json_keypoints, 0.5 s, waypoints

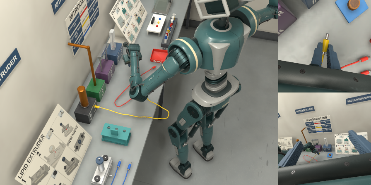R 262 -333 658, 64 76 -7, 76 -64 3, 110. L 473 232 79, 33 -10 -94, -28 -96 0, 12. Base. Camera -687 1049 1497, 51 -39 -77, -61 -79 -1
{"right": {"points": [184.1, -424.2, 666.5, 211.9, -291.0, 656.3, 311.2, -374.8, 659.7]}, "left": {"points": [433.3, 244.2, 191.6, 468.6, 216.7, 79.2, 477.6, 247.3, 79.0]}, "base": [0.0, 0.0, 0.000]}

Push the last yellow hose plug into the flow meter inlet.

{"right": {"points": [184.4, -424.4, 666.7, 212.1, -291.1, 656.5, 311.4, -375.0, 659.9]}, "left": {"points": [450.9, 205.1, 241.6, 493.1, 196.4, 129.2, 492.3, 216.3, 129.1]}, "base": [0.1, 0.0, 0.000]}
